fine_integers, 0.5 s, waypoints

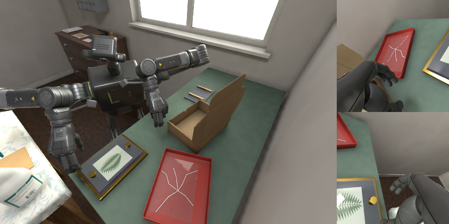R 541 -215 116, 0 0 -100, 98 -21 0, 62, tips 15 8 124, 23 85 125, 6 86 125, -10 40 66, -22 39 59. L 476 97 115, 0 0 -100, -100 -5 0, 38, tips 15 -20 124, 24 -73 126, 6 -73 125, -10 -40 66, -21 -39 60. Base. Camera 934 -32 605, -67 28 -68, 40 92 -1
54148,-21526,11594,24395,19752,6,6214,1468,832,12437,2334,8532,12534,624,8561,12519,-1006,4010,6592,-2164,3934,5932,47578,9747,11537,22696,-21659,14,3751,1463,-2045,12429,2403,-7282,12567,626,-7309,12508,-982,-4001,6581,-2108,-3887,5974,0,0,0

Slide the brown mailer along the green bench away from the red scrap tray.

54093,-21471,11710,24412,19737,12,6213,1484,884,12436,2331,8502,12529,648,8596,12557,-1011,4018,6522,-2096,3931,5876,47526,9784,11531,22682,-21673,-7,3717,1494,-1985,12432,2401,-7287,12565,576,-7239,12503,-988,-4000,6537,-2081,-3879,5980,-3567,-1914,1239
